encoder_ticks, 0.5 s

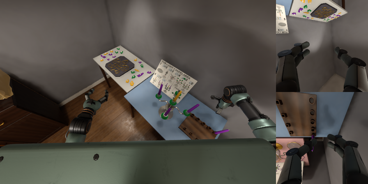R joints -4 56 84 41 -87 38, 368 -620 1017, -11 -27 -96, 76 -65 9, 27, tips 0 -22 145, 12 22 146, -12 22 146. L joints -36 12 136 0 -24 -90, 451 242 1177, 96 -8 -25, 13 98 17, 68, tips 0 43 146, 12 -41 147, -12 -42 147. Torso joints 935. Base. Camera 121 -4 1683, 54 -1 -84, -2 -100 0
1997,2684,3001,2509,1057,2477,27,0,-22,145,12,22,146,-12,22,146,1640,2190,3597,2050,1770,1024,68,0,43,146,12,-41,147,-12,-42,147,935,0,0,2048

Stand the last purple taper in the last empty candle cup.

1798,2829,2888,2761,1191,2576,28,0,-23,145,12,23,146,-12,22,146,1642,2189,3596,2050,1769,1024,68,0,44,146,12,-41,147,-12,-42,147,935,0,0,2048
